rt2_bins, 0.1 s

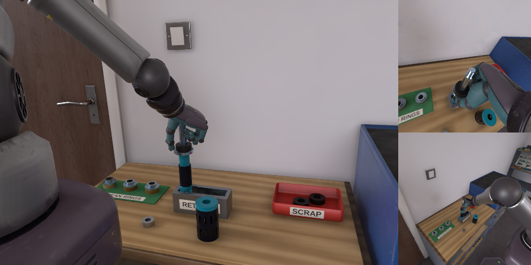R 597 7 201, 24 28 -93, 76 -64 0, 34, tips 15 13 124, 15 81 125, 7 43 74, -10 40 66, -21 39 60. Base. Camera -117 -279 466, 90 31 -30, 31 -95 -5

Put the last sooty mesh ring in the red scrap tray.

0 128 128 128 128 128 128 163 128 128 128 128 128 128 128 128 128 128 128 128 128 128 128 128 128 128
